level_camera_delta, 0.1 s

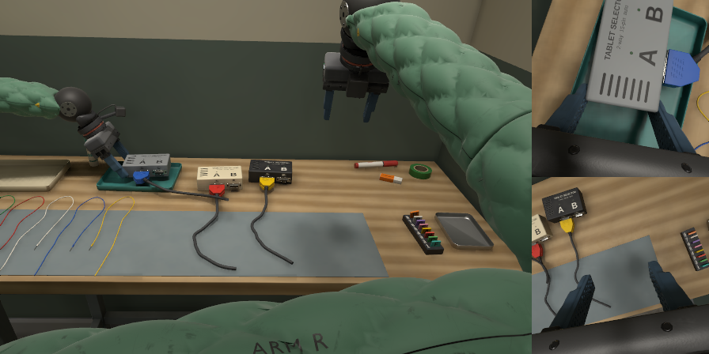R 164 259 704, 3 92 39, 100 0 -9, 65. L -375 518 938, 50 86 4, 9 0 -100, 70. Camera 1399, 1 50 87, 100 -3 0

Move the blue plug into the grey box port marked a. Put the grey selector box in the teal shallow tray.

R500500500500500500500 L499507500500500499490
